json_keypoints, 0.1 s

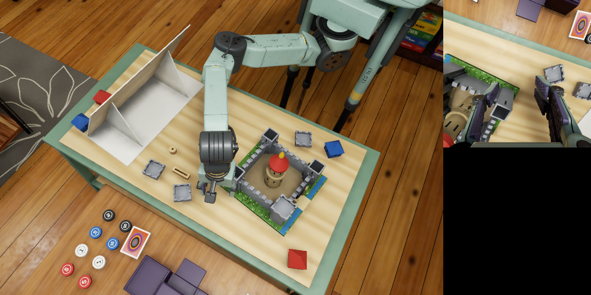R 810 -4 133, 0 0 -100, 42 -91 0, 67. Base. Camera 1064 208 985, -38 -29 -88, -61 79 0
{"arm": {"points": [810.2, -4.0, 253.5, 791.7, 35.6, 133.5, 828.5, -43.4, 133.4]}, "base": [0.0, 0.0, 0.000]}

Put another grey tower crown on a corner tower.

{"arm": {"points": [828.1, -47.0, 235.5, 805.0, -9.9, 115.5, 851.1, -83.8, 115.4]}}
